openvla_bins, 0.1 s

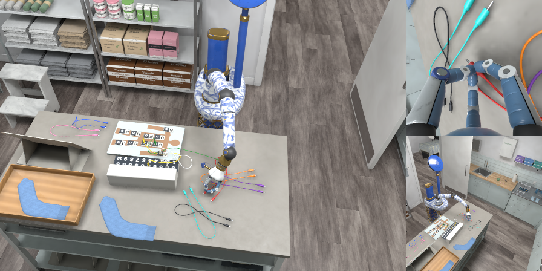R 20 303 2047, -48 83 29, 62 8 78, 1, tips 0 -5 142, 10 2 144, -10 2 144. Base. Camera 1796, 1 -65 -76

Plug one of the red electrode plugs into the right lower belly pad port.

123 117 118 122 151 125 5 128 129 127 127 128 127 129 128 127 128 128 128
